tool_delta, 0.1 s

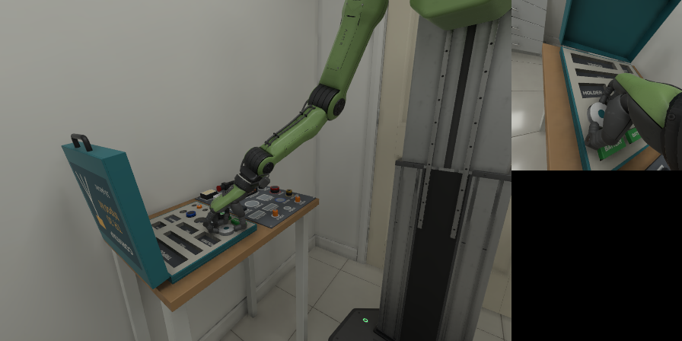R -101 343 578, -1 100 -5, -99 -2 -16, 24, tips 17 20 106, 17 73 107, 7 44 67, -10 41 59. Base. Camera 1159, -2 27 96, 100 6 0

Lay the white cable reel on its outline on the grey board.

R500500497500500500486t501510498i501491497m500500497r500501499
